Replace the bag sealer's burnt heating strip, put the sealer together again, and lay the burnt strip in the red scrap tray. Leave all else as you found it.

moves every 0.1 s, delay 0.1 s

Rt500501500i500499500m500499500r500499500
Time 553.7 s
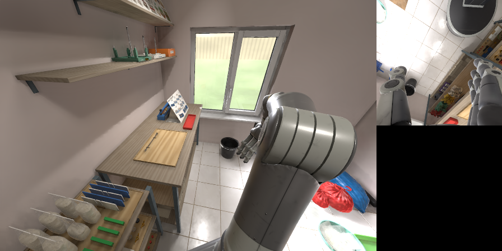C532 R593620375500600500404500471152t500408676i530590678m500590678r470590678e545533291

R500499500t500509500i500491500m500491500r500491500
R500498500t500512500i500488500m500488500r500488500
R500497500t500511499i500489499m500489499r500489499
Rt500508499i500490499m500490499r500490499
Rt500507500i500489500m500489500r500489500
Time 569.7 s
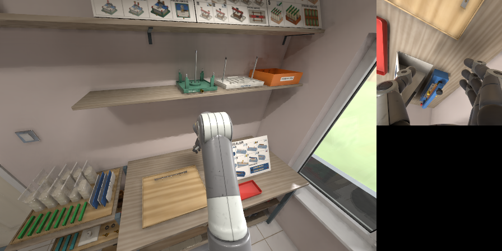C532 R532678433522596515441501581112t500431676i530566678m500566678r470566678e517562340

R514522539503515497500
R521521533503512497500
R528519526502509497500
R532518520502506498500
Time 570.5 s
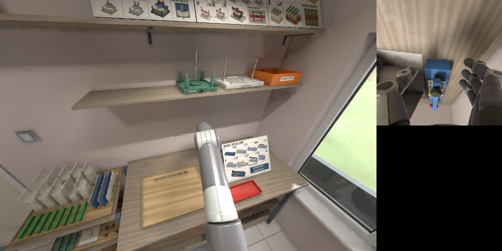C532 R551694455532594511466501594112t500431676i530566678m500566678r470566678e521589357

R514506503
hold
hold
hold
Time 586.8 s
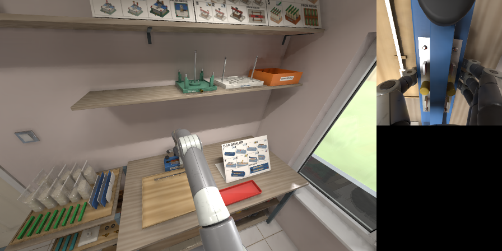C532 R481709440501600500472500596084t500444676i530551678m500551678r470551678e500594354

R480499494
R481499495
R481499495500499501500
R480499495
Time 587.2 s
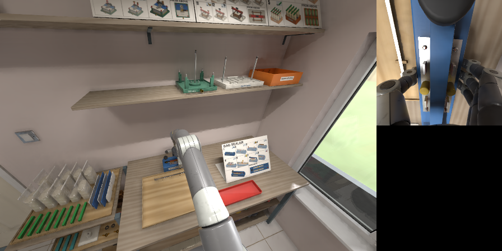C532 R478709439501600500472500596084t500444676i530551678m500551678r470551678e499594354

R479499494
R479499494
R479499494
R480499494499498501500
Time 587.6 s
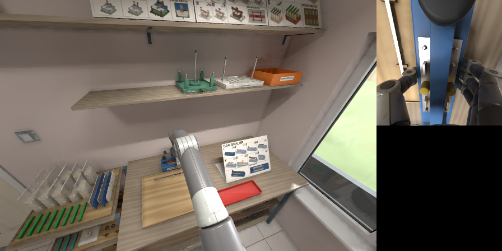C532 R475709438501600500472500596084t500444676i530551678m500551678r470551678e497594354

R479499494
R480499494
R480499494
R480499494
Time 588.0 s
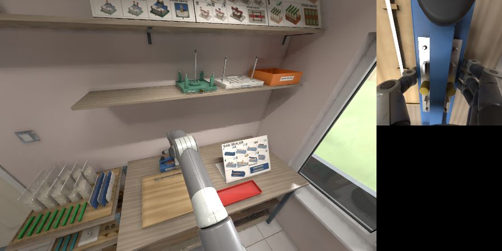C532 R472709437501600500471500596084t500444676i530551678m500551678r470550678e496594353

R480499494
R480499494
R480499495
R482499495500498501500
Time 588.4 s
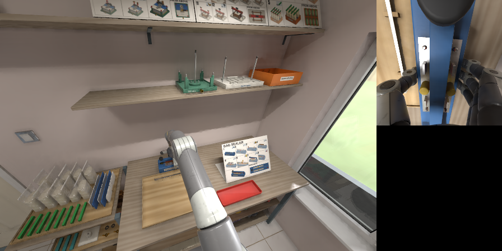C532 R469709436501600500471500596084t500444676i530551678m500551678r470550678e494595353

R488499496
R493499498t500523498i500487499m500487499r500487499
R496499499t500508500i500495500m500496500r500495500
R496499499500499501500t500499500i500501500m500501500r500501500
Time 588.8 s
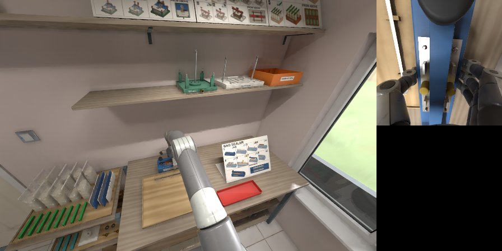C532 R468709436501600500471500596084t500443676i530551678m500551678r470550678e494595353

R496499499t500498500i500502500m500502500r500502500
R497499499t500497500i500503500m500503500r500503500
Rt500497500i500504500m500504500r500504500
R501498500t500496500i500506500m500506500r500506500
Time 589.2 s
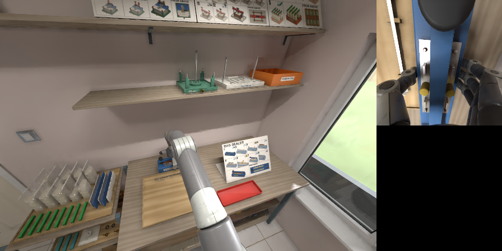C532 R468709436500600500470500595091t500440676i530554678m500554678r470554678e495594353

R501489500t500490500i500512500m500513500r500513500
R501479500t500492500m500511500
R500474500t500495500
R499474499
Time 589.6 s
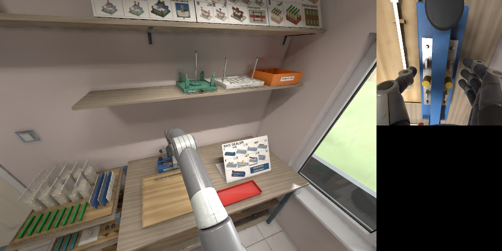C532 R468703436500600500470500595110t500432676i530565678m500565678r470565678e495591352

R498477500
R499481500
R500489500
hold
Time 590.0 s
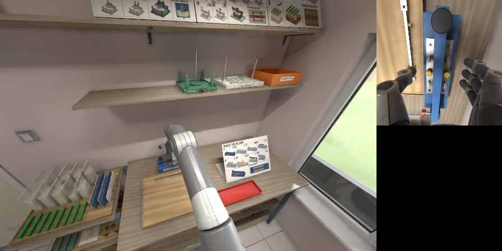C532 R467693436500600500470500595111t500432676i530566678m500566678r470566678e496586350

R500500500
hold
hold
hold
R500492500
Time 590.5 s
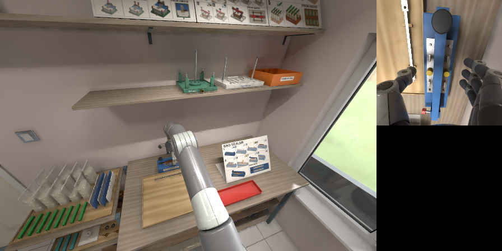C532 R467693436500600500470500595111t500432676i530566678m500566678r470566678e496586349

R500486500
R500489500
hold
hold
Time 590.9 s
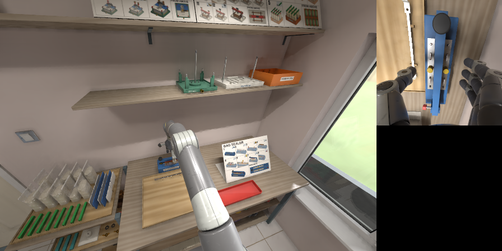C532 R467689436500600500470500595111t500432676i530566678m500566678r470566678e496584349

hold
hold
Rt500498500i500504500m500501500r500504500
Rt500492501i500519498m500507501r500519498
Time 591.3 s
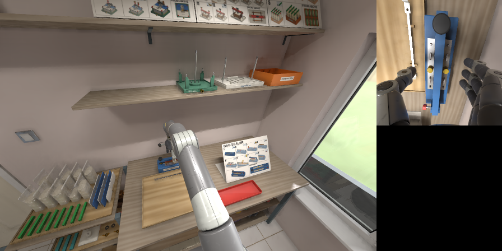C532 R467689436500600500470500595111t500432676i530566678m500566678r470566678e496584349

Rt500484502i500536493m500516501r500535493
Rt500481501i500546485m500520500r500545485
Rt500483499i500535485m500516499r500534485
Ri500519488r500520488
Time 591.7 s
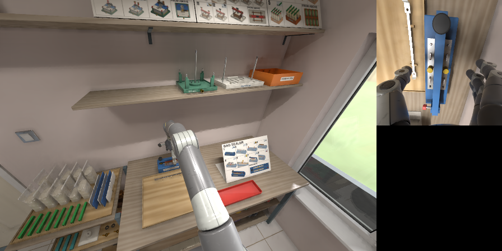C532 R467689436500600500470500595141t500417678i530602672m500582679r470601672e496584349

Ri500510492r500512491
Ri500505496
hold
R503494499500497500500t500508500i500504497m500492500
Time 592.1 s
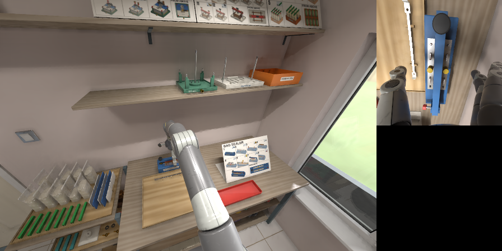C532 R467689436500600500470500595152t500407676i530621660m500591678r470624658e496584349

R509485499501491498500t500512500m500488500
R517484499503484497500m500489499
R523492499504478496500t500509499m500490499
R527498499504475496500t500507499m500489500
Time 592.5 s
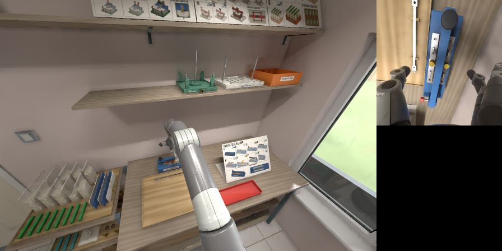C532 R471684436502600503457499590138t500418677i530624658m500579678r470625657e498579347

R529500499504474496500t500507499m500488500
R528499497505474497500t500507499m500487500
R528499498506474497500t500507500m500488500
R527500498506474498500t500508500m500488500
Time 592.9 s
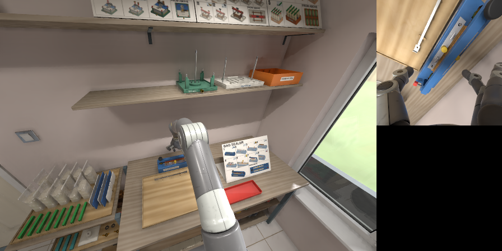C532 R484684435505599511424496565115t500426676i530624658m500565678r470625657e505570343

R528500498505475499500t500508500m500487500
R529499499505475499500t500509500m500488500
R529500499506474500500t500509500m500488500
R528500498506474501500t500510500m500488500
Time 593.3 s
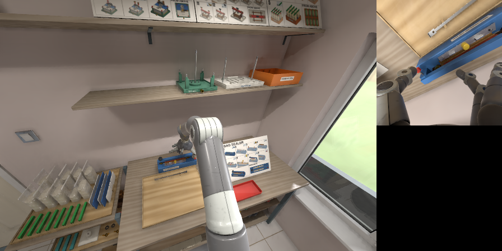C532 R496684435501598521405494529092t500435676i530624658m500550678r470625657e517563340

R529499498506475502500t500510500m500488500
R529501499506475502500t500510500m500488500
R528502499505475503500t500510500m500488500
R523507499504480503500t500512500m500489500
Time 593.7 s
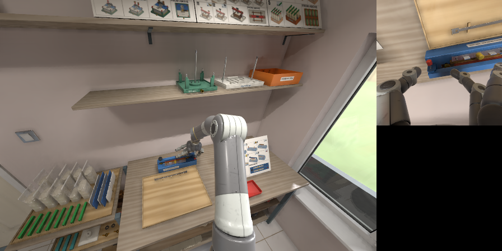C532 R509684435489595528401492488067t500445676i530624658m500536678r470625657e535559338

R516515500503487502500t500512500m500495500
R507516500501493501500t500512500m500496500
R502508501t500512500
Rt500512500
